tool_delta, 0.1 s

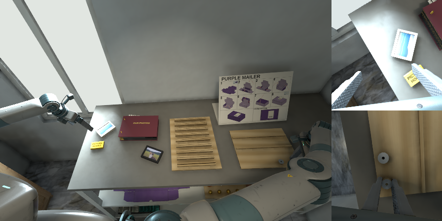R 598 884 418, 0 100 0, 24 0 97, 24. L -544 793 630, 9 97 23, 93 0 -38, 128. Base. Camera 907, -5 74 67, 100 6 0

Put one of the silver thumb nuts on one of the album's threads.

R499500492500500494477 L500500500500500500501 B500500500
